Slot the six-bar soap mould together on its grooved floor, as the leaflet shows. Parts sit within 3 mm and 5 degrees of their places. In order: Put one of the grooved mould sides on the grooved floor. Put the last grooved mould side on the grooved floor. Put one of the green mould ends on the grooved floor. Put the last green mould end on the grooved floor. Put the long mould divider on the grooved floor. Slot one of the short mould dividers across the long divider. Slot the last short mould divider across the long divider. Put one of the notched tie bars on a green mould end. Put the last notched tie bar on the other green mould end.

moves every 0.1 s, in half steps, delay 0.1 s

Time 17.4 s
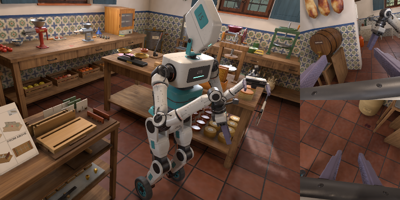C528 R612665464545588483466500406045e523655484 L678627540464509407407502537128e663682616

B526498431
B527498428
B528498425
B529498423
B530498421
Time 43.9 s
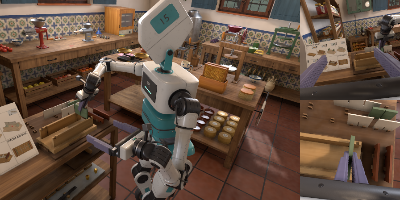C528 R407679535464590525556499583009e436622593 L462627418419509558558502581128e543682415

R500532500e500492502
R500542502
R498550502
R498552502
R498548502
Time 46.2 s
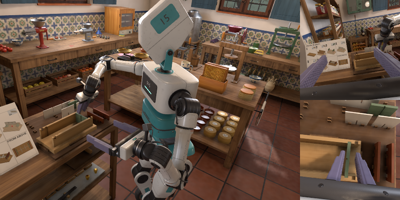C528 R406679538467590528564500577028e436617594 L462627418419509558558502581128e543681415

R481478545498536498500e506464513 Le500502500
R481490547498536498500e507480516
R481494547498536500500
R481498549498538500500
R481502547498538500500
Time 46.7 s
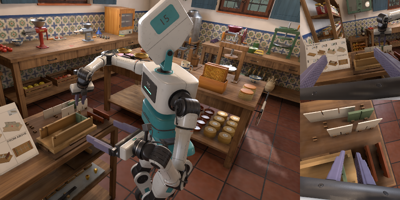C528 R401675551479591536586500551028e438612599 L462627418419509558558502581128e543682414

R481504547498536498500
R479504547498536500500
R479508547496536499500
R481510545496536499500
R481510545498536500500
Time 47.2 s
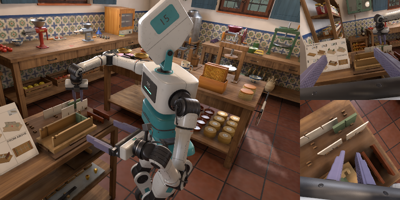C528 R395677564494593537598499518028e440613602 L462627418419509558558502581128e543682414

R481510545498536502500
R480510543498536502500
R480512543498536502500
R482512543498536502500
R482512543498536502500
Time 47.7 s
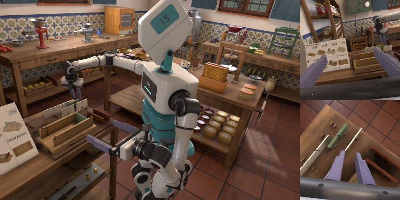C528 R390680576506593535599500483028e441615604 L462627418419509558558502581128e543682415

R480514543498536502500
R480514543498534502500
R480516543498536502500
R480516543498534502500
R478516543500526502500
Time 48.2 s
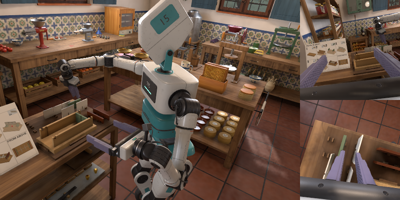C528 R385684588517594529587499451028e440617603 L462627418419509558558502581128e543682415

R478514541500516502500
R487510526500508502500
hold
hold
hold
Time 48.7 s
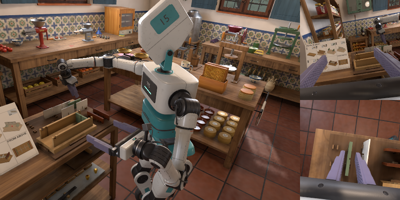C528 R382686593518595527583500444028e440618602 L462627418419509558558502581128e543682415

hold
R498534500
R498568500
R498570500
R500552500
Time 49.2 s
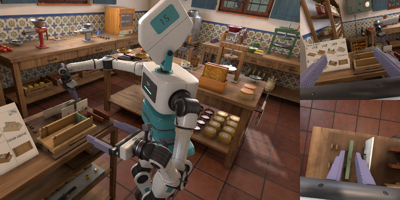C528 R381697594518595527583500444028e439622600 L462627418419509558558502581128e543682414

R500528500
R500510500
hold
R500500500500500500472
hold
hold
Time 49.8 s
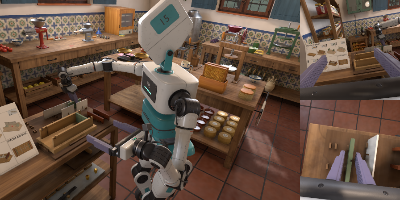C528 R381701594518595527583500444028e439624599 L462627418419509558558502581128e543682414

hold
hold
hold
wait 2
R500464500
R501428496500498500500e502460511
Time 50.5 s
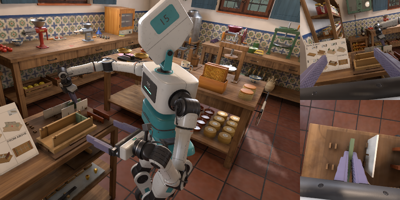C528 R381698594518595527583500444009e439623600 L462627418419509558558502581128e543682415

R499410484500488500500e502458509
R498412469500476498500e498462500
R496422455500468498500
R497434442500466500500
R496446434500464500500
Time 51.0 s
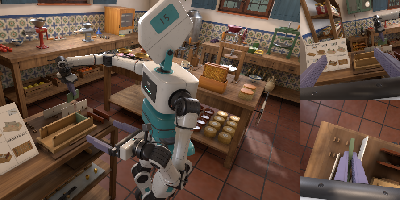C528 R381676584511595530593500464009e439613600 L462627418419509558558502581128e543682415

R495456428500464500500
R496464422500464498500
R495468420500464500500
R495472418500464500500
R496476416500464500500e488474457
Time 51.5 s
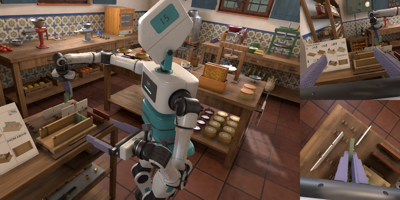C528 R380666563500594533600500498009e435608591 L462627418419509558558502581128e543682415

R496482416500464500500e490470455
R496484416498464500500
R496488414498464500500
R496490412498464500500
R496494412500464500500
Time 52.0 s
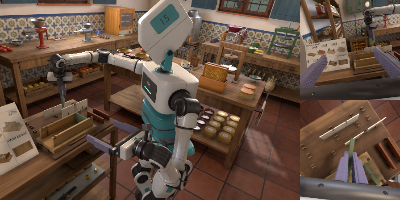C528 R379662539490595531595500532009e432603577 L462627419419509558558502581128e543682415

R494496413500464502500
R494500413500464502500
R496504412500464500500
R496508412500464500500
R496512412498464500500
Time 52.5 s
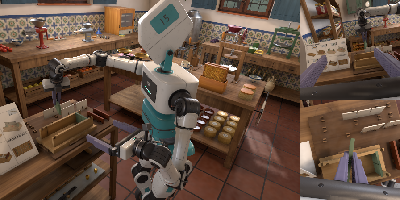C528 R377662515480594526578500562009e432603561 L462627418419509558558502581128e543682415

R496518414498464500500
R496526416500464502500
R498540424500472502500
R499548439498480502500
R498546465498488502500
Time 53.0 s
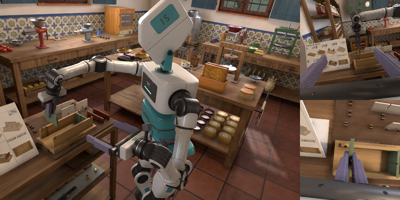C528 R377671494473595519558500582009e434608546 L462627418419509558558502581128e543682415

R498540487
R498522498
R500506500500500500500
hold
hold
R500504500
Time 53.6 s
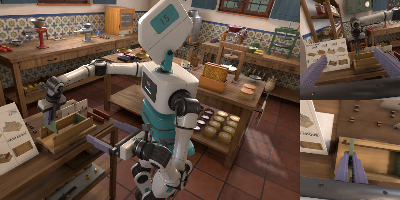C528 R377677492473595518556501583009e434611545 L462627418419509558558502581128e543682415

R500510500
R500512500
R500514500
R500522500
R500532500
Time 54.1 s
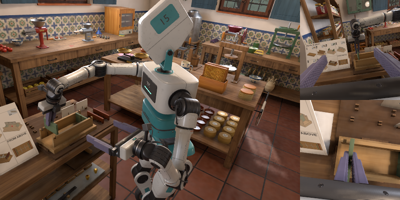C528 R377680492473594518556501583009e434612545 L462627418419509558558502581128e543682415

R500542500
R500548500
R500548500
R500544500
R500538500
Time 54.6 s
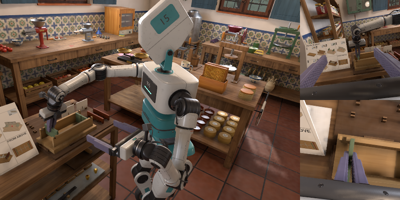C528 R377691492473594518556500583009e434618544 L462627418419509558558502581128e543682415

R500530500
R500518500
hold
hold
R500504500502498498510
R500502500
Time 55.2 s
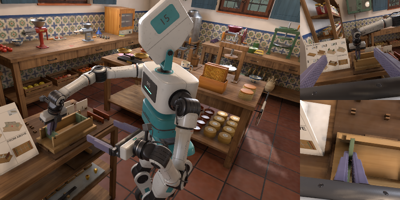C528 R377694492473594518556500583009e434620543 L462627419419509558558502581128e543682415

R500500500500500500500
hold
R500500500
hold
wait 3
R500460500500500500503
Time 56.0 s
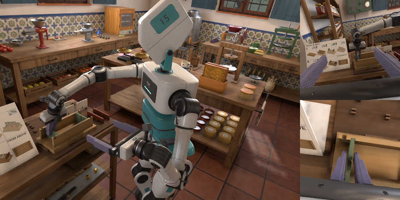C528 R377695492473595518556500583019e434620543 L462627418419509558558502581128e543682415

R500424502500498500500
R494416521500488500500
R488434543502476500500
R483458556502468502500
R483478560502464502500
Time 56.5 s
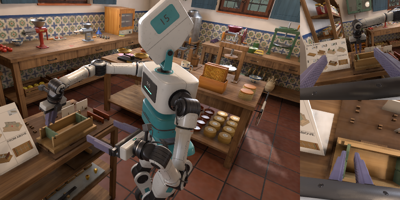C528 R375678498470594515545500589022e431610556 L462627418419509558558502581128e543682415

R481490559502464502500
R483496560502464502500
R482500562501464504500
R482502562499464504500
R483504560500464502500
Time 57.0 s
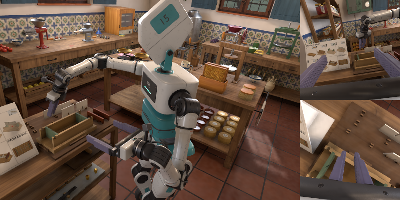C528 R370675515463593504511500599022e432610580 L462627418419509558558502581128e543682415

R483506560500464502500
R483508560500464502500
R485508560499464504500
R485508558499464504500e527500562
R485510558499462504500e525500553
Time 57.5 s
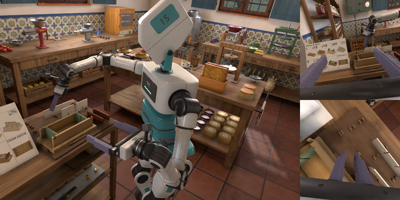C528 R365677531461592491477500597022e438612599 L462627418419509558558502581128e543682415

R483510558499462504500e525510550
R485512560500464502500
R487514561500464502500
R485512558497462504500
R487514559497462504500
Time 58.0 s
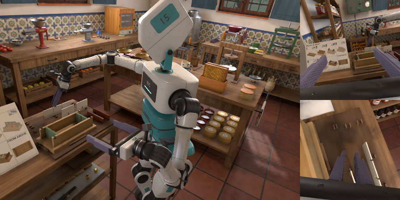C528 R361681547465591477445500584022e445615610 L462627418419509558558502581128e543681415

R487514559499464504500
R487514559499464504500
R487516561498466502500
R487516557498474502500
R489514549500484502500
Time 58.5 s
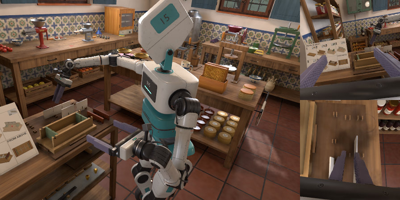C528 R358684564472589464421501562022e447619613 L462627418419509558558502581128e543681415

R494508529
hold
hold
hold
R498522500
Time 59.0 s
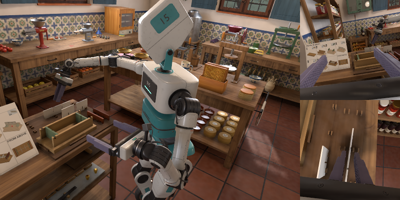C528 R356686569473589462418500558022e447619613 L462627418419509558558502581128e543681415

R498546500
R500556500
R500550500
R500540500
R500530500
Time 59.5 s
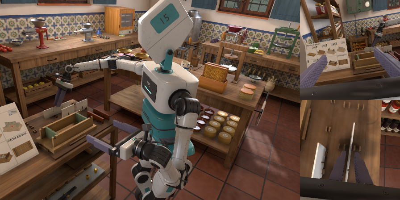C528 R356698569473589463419500558022e446624611 L462627418419509558558502581128e543681415

R500516500
hold
hold
R500500500500500500478
hold
hold
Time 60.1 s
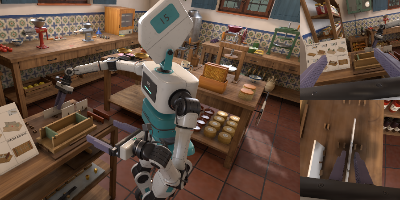C528 R356701569473589462419500558021e446625610 L462627418419509558558502581128e543681415

hold
hold
hold
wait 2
R500468500
R503434496
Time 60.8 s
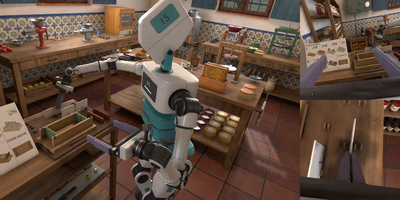C528 R356698569473589463419500558003e446624611 L462627418419509558558502581128e543681415

R512418480
R526424460502500498500
R537436442
R544450431500498498500e504476509
R549464424e503476507
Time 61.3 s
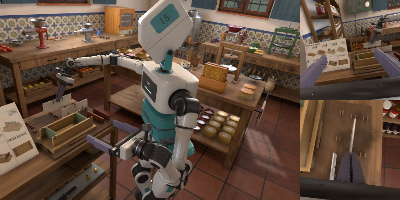C528 R364679557474589464418499558003e449616615 L462627418419509558558502581128e543682415

R549472422500498498500e502484500
R552476420
R552480418500498498500
R552484416
R552488416502498498500
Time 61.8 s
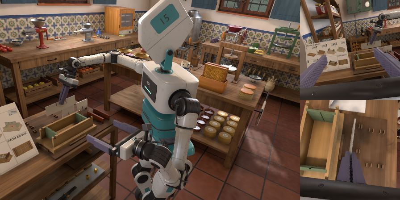C528 R378673535475590464418500557003e447613613 L462627418419509558558502581128e543682415

R552492416
R552494418500498498500
R547500425e479494470
R540506436e483492472
R528516458
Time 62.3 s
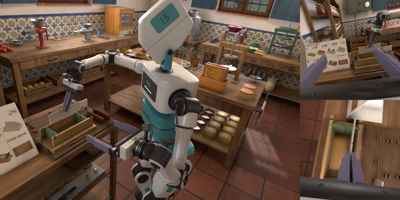C528 R391673514476591465417500556003e442611605 L462627418419509558558502581128e543681415

R514522478
R505516493
R500506498
hold
hold
R500506502
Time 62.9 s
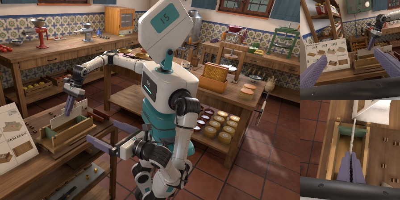C528 R393676511476591465417500556003e441613603 L462627418419509558558502581128e543681415

R500512502
R498514500
R498510498
R498510498
R500514500500500502500
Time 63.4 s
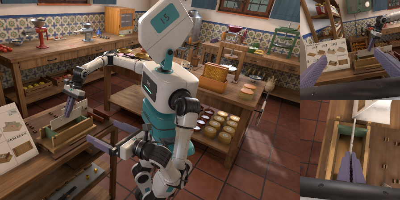C528 R393678511476590464417500556003e441614603 L462627418419509558558502581128e543681415

R502522502498500502500
R502530502497500504500
R500540500498500502500
R500548500
R500550500500500500500
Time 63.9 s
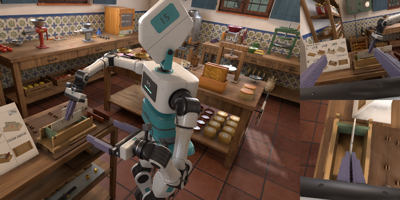C528 R393685512474589462417500556003e442617605 L462627419419509558558502581128e543681415

R500546500
R500536500
R502528502
R502518502
hold
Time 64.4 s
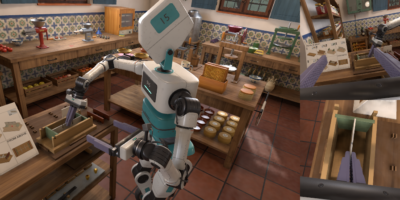C528 R393694512474589462417499556003e442621605 L462627418419509558558502581128e543681415

hold
R500504500500500498511
R500502500
hold
R500500500
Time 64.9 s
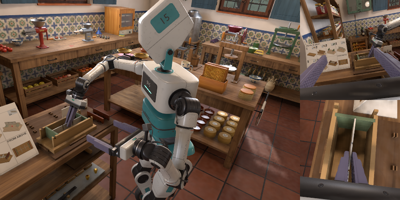C528 R393694512474589462417500556014e442621605 L462627418419509558558502581128e543681415

hold
hold
hold
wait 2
R500464500500500500508
R500428502
